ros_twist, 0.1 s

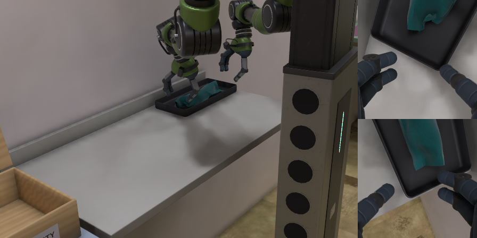R 342 -414 87, 37 5 -93, 87 -36 33, 53, tips 0 -38 145, 12 33 147, -12 33 146. L 398 -138 80, 34 -16 -93, -93 -18 -31, 53, tips 0 37 146, 12 -33 146, -12 -33 146. Base. Camera -427 1131 642, 50 -77 -40, -84 -53 -3

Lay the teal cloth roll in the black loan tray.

right_twist: {linear: {x: -0.189, y: 0.006, z: 0.092}, angular: {x: -0.12, y: -0.11, z: 0.00}}
right_gripper: {position: 0.051}
right_thumb: {thumb_x: 0.000, thumb_y: 0.000, thumb_z: 0.000}
right_index: {index_x: 0.000, index_y: 0.000, index_z: 0.000}
right_middle: {middle_x: 0.000, middle_y: 0.000, middle_z: 0.000}
left_twist: {linear: {x: -0.154, y: 0.262, z: 0.099}, angular: {x: 0.00, y: 0.00, z: 0.00}}
left_gripper: {position: 0.051}
left_thumb: {thumb_x: 0.000, thumb_y: 0.000, thumb_z: 0.000}
left_index: {index_x: 0.000, index_y: 0.000, index_z: 0.000}
left_middle: {middle_x: 0.000, middle_y: 0.000, middle_z: 0.000}
cmd_vel: {linear: {x: 0.000, y: 0.000}, angular: {z: 0.00}}
